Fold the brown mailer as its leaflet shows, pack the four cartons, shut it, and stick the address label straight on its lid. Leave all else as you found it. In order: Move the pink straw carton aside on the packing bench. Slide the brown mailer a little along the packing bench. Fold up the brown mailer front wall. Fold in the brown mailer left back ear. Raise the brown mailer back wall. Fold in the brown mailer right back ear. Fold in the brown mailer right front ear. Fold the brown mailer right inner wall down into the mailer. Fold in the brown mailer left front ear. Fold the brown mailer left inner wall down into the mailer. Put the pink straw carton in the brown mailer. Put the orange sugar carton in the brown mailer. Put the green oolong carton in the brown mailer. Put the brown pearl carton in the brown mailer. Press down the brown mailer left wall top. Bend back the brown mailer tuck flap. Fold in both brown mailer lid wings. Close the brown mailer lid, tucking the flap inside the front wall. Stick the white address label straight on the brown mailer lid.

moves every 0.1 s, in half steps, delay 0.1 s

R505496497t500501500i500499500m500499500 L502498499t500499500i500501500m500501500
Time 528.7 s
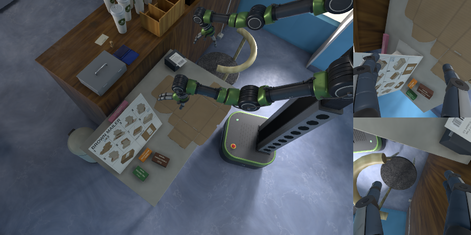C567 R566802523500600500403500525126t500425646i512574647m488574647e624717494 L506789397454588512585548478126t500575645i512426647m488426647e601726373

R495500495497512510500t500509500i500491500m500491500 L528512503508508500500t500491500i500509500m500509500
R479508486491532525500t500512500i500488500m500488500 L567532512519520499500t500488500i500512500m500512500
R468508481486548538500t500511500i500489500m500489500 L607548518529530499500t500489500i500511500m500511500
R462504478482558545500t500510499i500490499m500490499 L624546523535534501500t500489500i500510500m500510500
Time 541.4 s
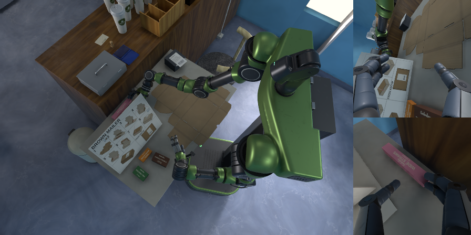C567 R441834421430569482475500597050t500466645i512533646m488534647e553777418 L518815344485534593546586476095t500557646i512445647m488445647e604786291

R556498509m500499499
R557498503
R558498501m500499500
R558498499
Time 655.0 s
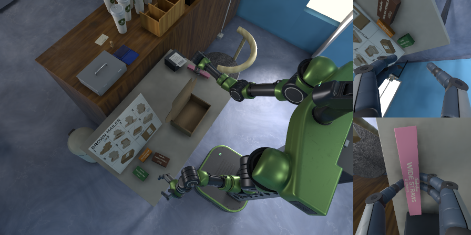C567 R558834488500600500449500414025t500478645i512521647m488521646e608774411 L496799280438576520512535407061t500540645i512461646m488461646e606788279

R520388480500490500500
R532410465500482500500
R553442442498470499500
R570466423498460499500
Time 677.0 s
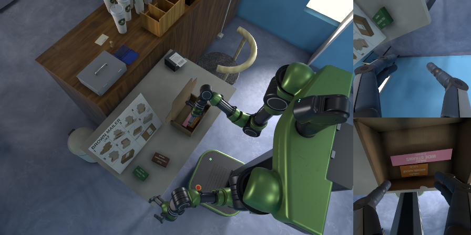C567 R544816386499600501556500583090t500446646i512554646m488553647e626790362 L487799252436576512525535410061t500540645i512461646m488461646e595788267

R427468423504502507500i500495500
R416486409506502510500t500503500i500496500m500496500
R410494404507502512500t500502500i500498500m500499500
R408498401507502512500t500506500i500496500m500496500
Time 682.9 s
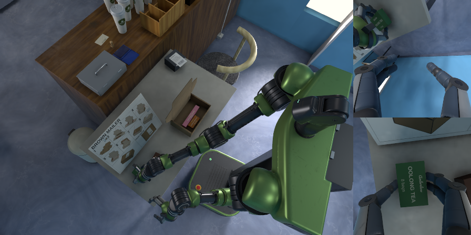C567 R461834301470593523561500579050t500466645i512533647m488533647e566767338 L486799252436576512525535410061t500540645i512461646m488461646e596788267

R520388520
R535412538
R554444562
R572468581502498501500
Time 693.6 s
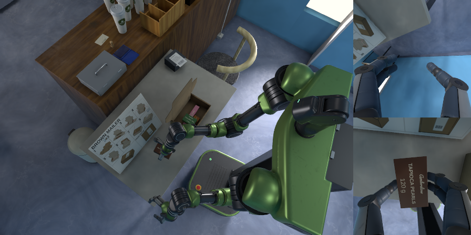C567 R497811332481598509544501590053t500465645i512535647m488535647e595786359 L486799252436576512525535410061t500540645i512461646m488461646e596788267

R575498609501506498500
R574498611502506499500
R575500609502506501500
R575500609502506501500
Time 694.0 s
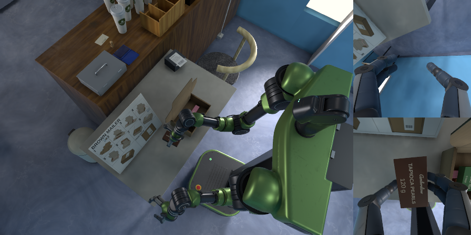C567 R510810351482598509547500588053t500465645i512535647m488535647e608789364 L486799252436576512525535410061t500540645i512461646m488461646e595788267

R575500609500506500500
R574498611501506498500
R574498611501506498500
R575500609502506499500
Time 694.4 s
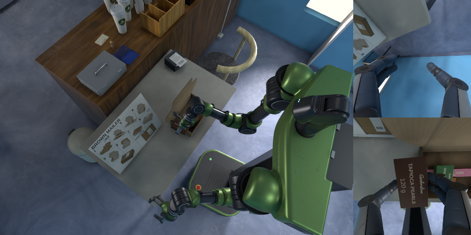C567 R522810370482598510550501587053t500465645i512535647m488535647e619790365 L487799252436576512525535410061t500540645i512461646m488461646e595788267

R575500609502506501500
R575500609502506499500
R575498609501506498500
R571502606501506498500
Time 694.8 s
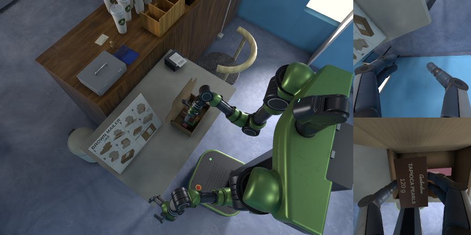C567 R535810389482598511553501585053t500465645i512535647m488535647e625790363 L486799252436576512525535410061t500540645i512461646m488461646e595788267

R559524590502506501500
R544544568
R527542538
R514524516501502498500
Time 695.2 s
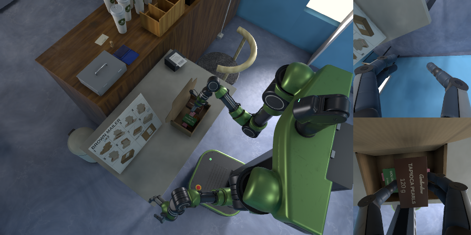C567 R546814405482598511556501583053t500465645i512535647m488535647e626790361 L486799252436576512525535410061t500540645i512461646m488461646e595788267

hold
hold
hold
R500526500
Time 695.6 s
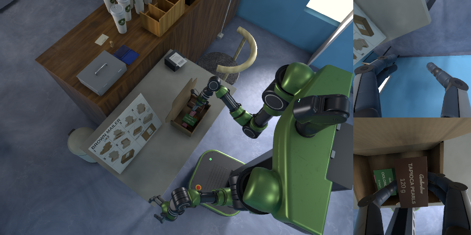C567 R547817407483598511556500583053t500465645i512535647m488535647e627790360 L486799252436576512525535410061t500540645i512461646m488461646e595788267

R500554500
R501572498
R501570498
R502554499
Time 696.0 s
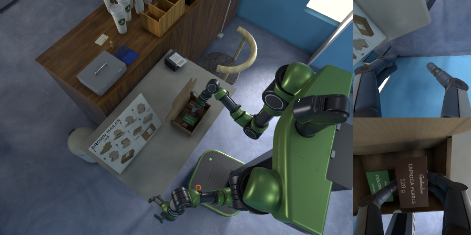C567 R547826407483598511556500583053t500465645i512535647m488535647e628790359 L487799252436576512525535410061t500540645i512461646m488461646e595788267

R502538499t500507499i500494499m500494499
R502520501t500502500i500498500m500498500
Rt500499500i500501500m500501500
Rt500498500i500502500m500502500
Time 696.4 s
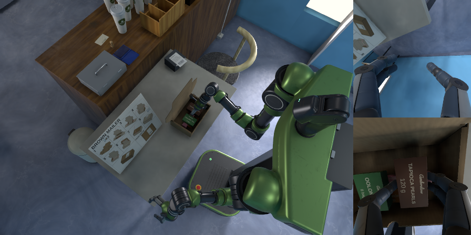C567 R547832407483598511556500583054t500464645i512536647m488536647e629790358 L486799252436576512525535410061t500540645i512461646m488461646e595788267

Rt500497500i500504500m500504500
Rt500496500i500504500m500504500
hold
hold
hold
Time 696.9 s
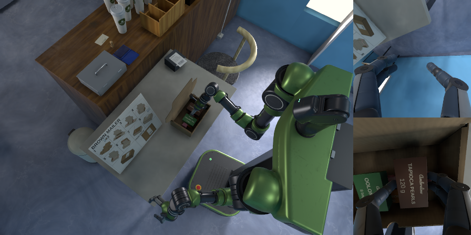C567 R547832407483598511556500583062t500460645i512540647m488540647e629790358 L487799252436576512525535410061t500540645i512461646m488461646e595788267

Rt500499500
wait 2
R501454498
R501410498502498501500t500501500i500499500m500499500
R496382493506494502500
R493384481512488501500t500503500i500497500m500497500
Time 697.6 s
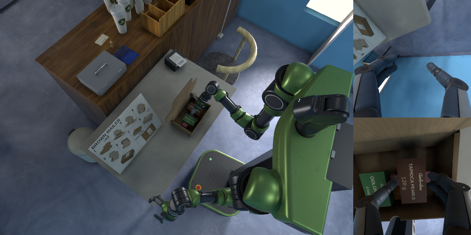C567 R547826407483598512556500583064t500459645i512540647m488540647e629790359 L487799252436576512525535410061t500540645i512461646m488461646e595788267

R482400460522478502500t500504500
R472416443537466502500t500502500
R460432425547456504500t500503500i500497500m500497500
R454440417553448504500t500499500i500499500m500499500
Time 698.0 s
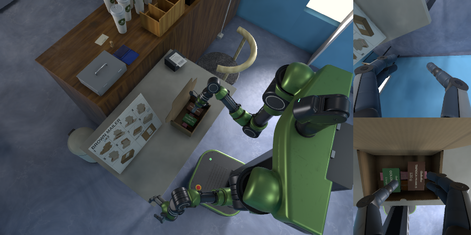C567 R544808402480596521546490588058t500462645i512538647m488538647e627790361 L486799252436576512525535410061t500540645i512461646m488461646e595788267

R448444416554446506500
R445444419554444506500t500499500
R440446424554444506500
R435446427554442506500
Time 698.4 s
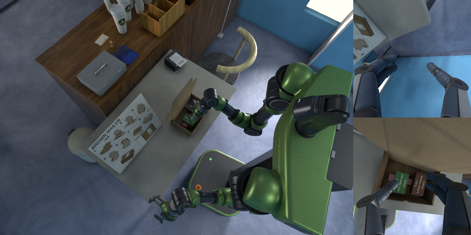C567 R535798389467584543519461590057t500462645i512537647m488537647e626790363 L487799252436576512525535410061t500540645i512461646m488461646e595788267

R427446431554442508500
R422446434554442508500
R415446438554442508500
R410444443554442506500
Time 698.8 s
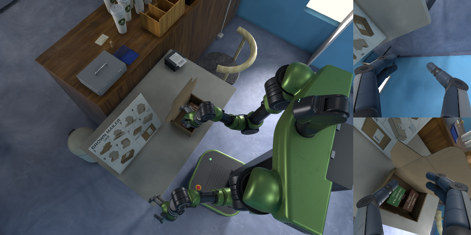C567 R522788377448566553492434574057t500462645i512537647m488537647e619790364 L486799252436576512525535410061t500540645i512461646m488461646e595788267

R405444446552444506500
R402444449552444508500
R399446452552446508500
R402448457550448507500
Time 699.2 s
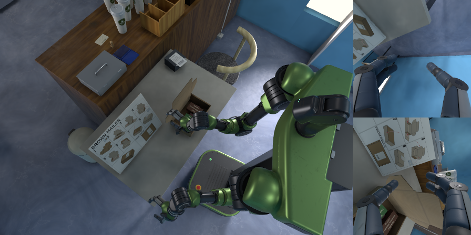C567 R505778367428547550474414544057t500462645i512537647m488537647e607789361 L486799252436576512525535410061t500540645i512461646m488461646e595788267

R431462471536464505500
hold
R493494496
hold
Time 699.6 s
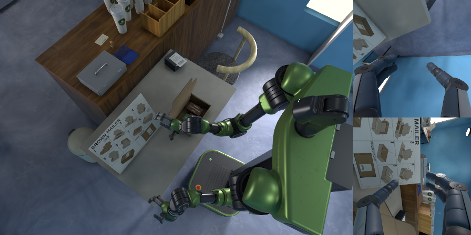C567 R491771362416534541470406516057t500462645i512537647m488537647e599788359 L486799252436576512525535410061t500540645i512461646m488461646e595788267

hold
hold
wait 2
R504500501
hold
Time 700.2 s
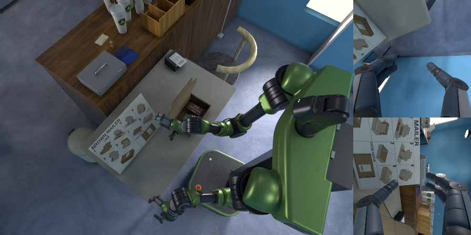C567 R491771361415534541470406515057t500462645i512537647m488537647e599788359 L486799252436576512525535410061t500540645i512461646m488461646e595788267

hold
hold
B499499500
B495494496
B486484490
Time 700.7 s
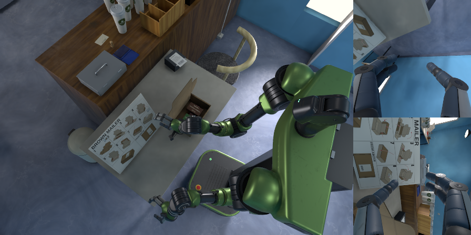C567 R491771361415534541470406515057t500462645i512537647m488537647e600788359 L486799252436576512525535410061t500540645i512461646m488461646e596788267

B476473484
B468463479
B463457475
B460455473
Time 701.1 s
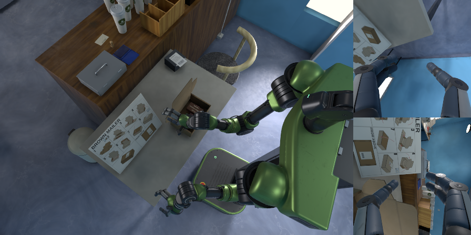C567 R505772372417534545470406517057t500462645i512537647m488537647e615788365 L496800263437576515521535409061t500540645i512461646m488461646e607788273

B461457474
B466462477
B473469482
B481479487
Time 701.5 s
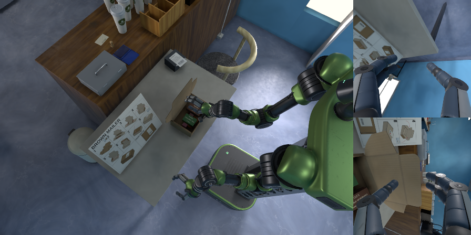C567 R535771390421534551472406519057t500462645i512537647m488537647e642788373 L518799282438576519514535407061t500540645i512461646m488461646e627788283

B491490493
hold
hold
hold
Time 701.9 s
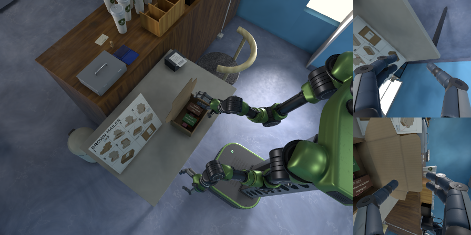C567 R544771394422533553473406520057t500462645i512537647m488537647e650788376 L524799287438576521512535407061t500540645i512461646m488461646e633788285

hold
hold
L491502541526494505500
L468512582550488507500
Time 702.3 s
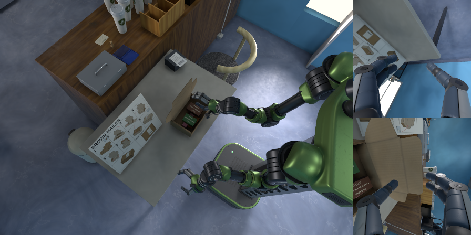C567 R543771394422534553472406519057t500462645i512537647m488537647e650788376 L523799286438576521512535407061t500540645i512461646m488461646e633788285

L454518612568480508500
L455518616573478505500
L463514614575476499500
L473510611576474493500
